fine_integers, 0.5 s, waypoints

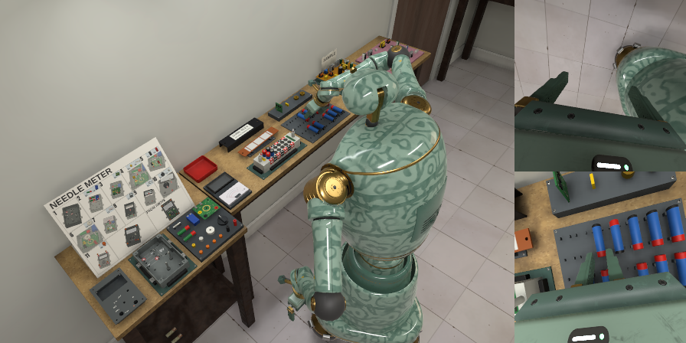R 567 -240 847, 49 0 -87, 0 -100 0, 22. L 108 341 497, 0 0 -100, 1 -100 0, 110. Base. Camera -347 895 1983, 53 -46 -71, -71 -70 -7
56724,-23960,84688,30358,-4,8000,2207,10850,34066,49731,-31402,-116,63,11000,0,0,0

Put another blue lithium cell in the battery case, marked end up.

56655,-24063,82042,30350,-29,7958,2207,10851,34060,49726,-31404,-117,65,11000,-3,1,-1
